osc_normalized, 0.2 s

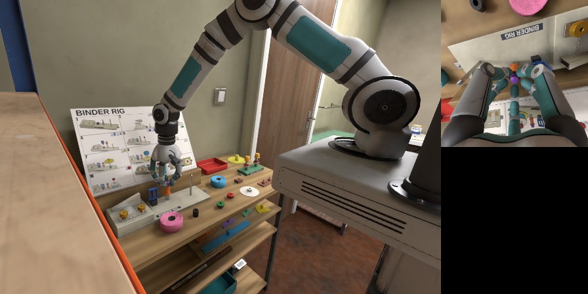R 577 230 90, 0 0 -100, 93 37 0, 26, tips 0 -20 146, 19 -6 146, 12 17 146, -12 18 146, -20 -7 146. Base. Camera -32 563 458, 68 -66 -31, -68 -73 7

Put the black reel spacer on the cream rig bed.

[-0.002, -0.004, 0.011, 0.000, 0.000, 0.000, 0.67, 0.000, 0.000, 0.000, 0.000, 0.000, 0.000, 0.002, -0.002, 0.006, 0.000, 0.000, 0.000, 0.008, 0.006, 0.005, 0.000, 0.000, 0.000]
